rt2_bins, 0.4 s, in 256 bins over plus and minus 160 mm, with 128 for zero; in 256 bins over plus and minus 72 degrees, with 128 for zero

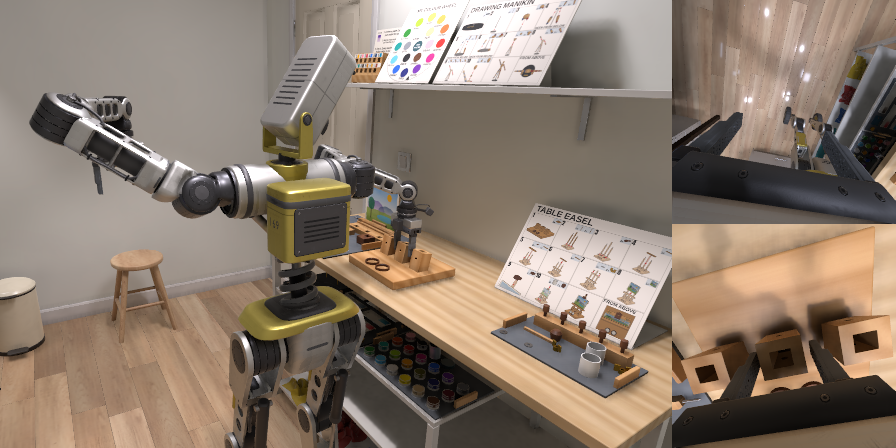R 157 -514 73, 0 0 -100, -100 8 0, 68. L 382 315 329, 0 0 -100, 0 -100 0, 110. Base. Camera -947 517 612, 79 -53 -29, -55 -83 3

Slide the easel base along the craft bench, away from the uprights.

0 128 128 122 128 128 128 98 128 128 128 128 128 128 0 128 128 128
